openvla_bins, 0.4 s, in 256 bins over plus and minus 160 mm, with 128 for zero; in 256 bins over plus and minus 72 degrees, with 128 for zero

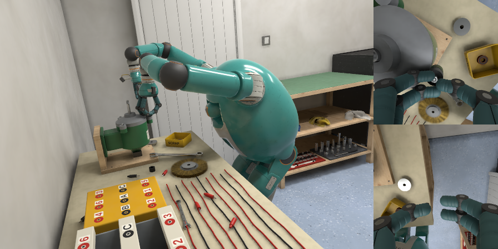R -247 -133 1439, 12 95 30, -23 -26 94, 13, tips 0 -16 130, 12 14 131, -12 14 131. L -163 -38 1197, 0 96 27, 73 -18 65, 0, tips 0 9 129, 12 -10 133, -12 0 128. Base. Camera 1282, -12 -95 -29

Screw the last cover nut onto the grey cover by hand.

128 128 128 128 128 128 27 128 128 128 128 128 128 128 128 128 124 128 126 128 211 150 0 128 127 127 128 129 127 128 129 127 128 128 128
